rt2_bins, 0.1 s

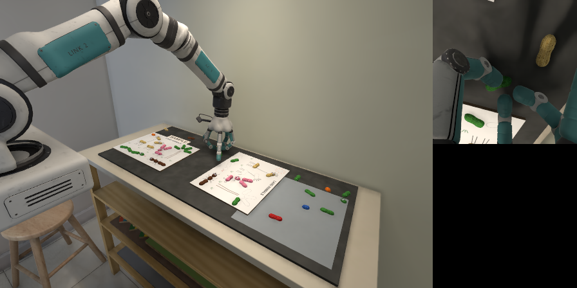R 700 -66 29, -5 0 -100, 79 -61 -4, 20, tips 0 -18 133, 112 -37 129, 10 14 132, -11 15 133, -111 -36 131. Base. Camera -5 -543 453, 74 52 -43, 58 -81 3

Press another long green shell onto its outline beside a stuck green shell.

0 128 127 127 128 128 128 223 128 128 128 128 128 128 128 128 128 128 128 128 128 128 128 128 128 128
